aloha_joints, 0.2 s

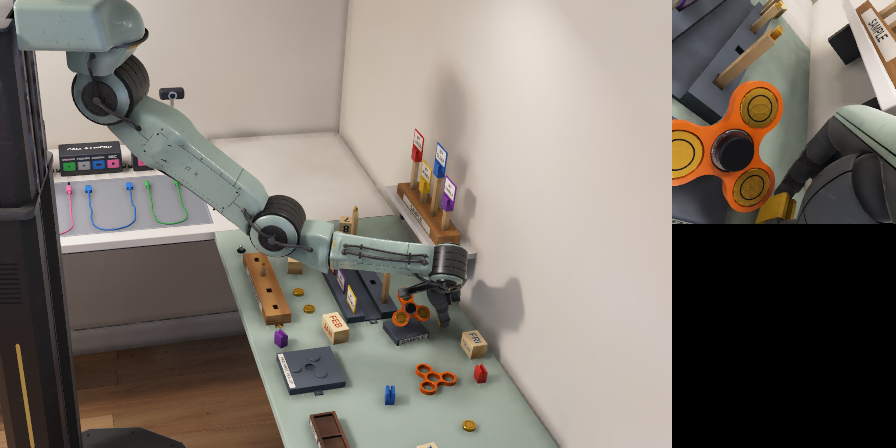R joints 15 47 44 42 -86 -108, 768 -46 818, 26 3 -96, 6 100 5, 6, tips 20 39 148, 21 75 150, 8 52 83, -13 49 73. Torso joints 612. Base. Camera 259 -1563 1945, 14 85 -50, 99 -13 6
[0.270, 0.814, 0.760, 0.734, -1.504, -1.892, 0.05, 0.020, 0.039, 0.148, 0.021, 0.075, 0.150, 0.008, 0.052, 0.083, -0.013, 0.049, 0.073, 0.612, 0.000, 0.000, 0.000]

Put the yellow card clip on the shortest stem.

[0.270, 0.813, 0.785, 0.733, -1.523, -1.875, 0.00, 0.022, 0.063, 0.140, 0.025, 0.051, 0.141, 0.008, 0.052, 0.080, -0.013, 0.050, 0.071, 0.612, 0.000, 0.000, 0.000]
